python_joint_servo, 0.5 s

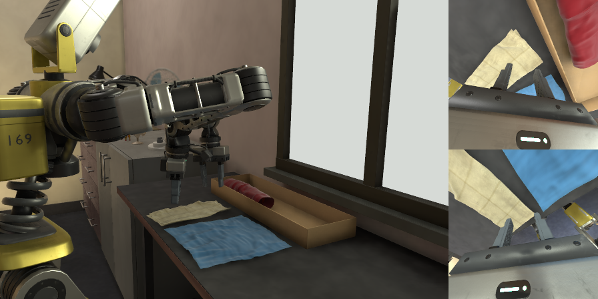R joints 102 31 -115 123 -92 63 134, 332 -67 88, 2 11 -99, -68 -72 -9, 44. L joints 98 0 -117 63 -65 66 81, 507 -38 86, -2 -11 -99, 44 -90 9, 45. Torso joints 376. Base. Camera -297 -887 414, 70 69 -18, 71 -71 1
right.servo_j([1.787, 0.537, -1.999, 2.153, -1.604, 1.096, 2.340])
right.gripper.move(0.044)
left.servo_j([1.715, -0.001, -2.045, 1.093, -1.127, 1.149, 1.415])
left.gripper.move(0.045)
torso.move(0.376)
base.move(0.000, 0.000, 0.000)

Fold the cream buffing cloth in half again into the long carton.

right.servo_j([1.732, 0.611, -1.963, 1.935, -1.514, 0.985, 2.873])
right.gripper.move(0.054)
left.servo_j([1.880, 0.313, -2.172, 1.655, -1.100, 0.853, 2.367])
left.gripper.move(0.054)
torso.move(0.375)
